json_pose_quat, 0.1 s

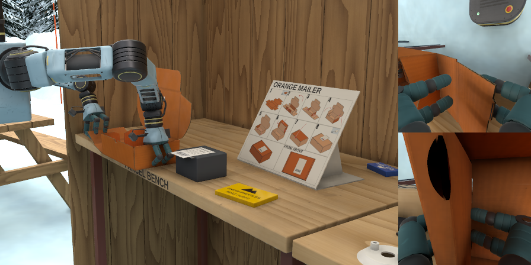R 469 -226 856, 1 -16 -99, 2 99 -16, 4, tips 19 -7 107, 19 13 107, -19 14 107, -19 -7 107. L 421 128 900, 1 -51 -86, -1 86 -51, 34, tips 19 25 110, 19 -25 110, -19 -25 110, -19 25 109. Base. Camera -294 -1544 1289, 56 80 -20, 82 -58 0
{"right": {"position": [0.469, -0.226, 0.856], "rotation": [0.003, 0.008, 0.997, -0.079], "gripper": 0.004, "thumb": [0.019, -0.007, 0.107], "index": [0.019, 0.013, 0.107], "middle": [-0.019, 0.014, 0.107], "ring": [-0.019, -0.007, 0.107]}, "left": {"position": [0.421, 0.128, 0.900], "rotation": [0.002, -0.008, 0.965, -0.262], "gripper": 0.034, "thumb": [0.019, 0.025, 0.110], "index": [0.019, -0.025, 0.110], "middle": [-0.019, -0.025, 0.110], "ring": [-0.019, 0.025, 0.109]}, "base": [0.000, 0.000, 0.000]}

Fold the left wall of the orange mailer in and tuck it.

{"right": {"position": [0.469, -0.229, 0.847], "rotation": [0.001, 0.009, 0.996, -0.085], "gripper": 0.000, "thumb": [0.019, -0.005, 0.105], "index": [0.019, 0.008, 0.104], "middle": [-0.019, 0.008, 0.104], "ring": [-0.019, -0.002, 0.104]}, "left": {"position": [0.435, 0.096, 0.952], "rotation": [0.001, -0.008, 0.966, -0.257]}}
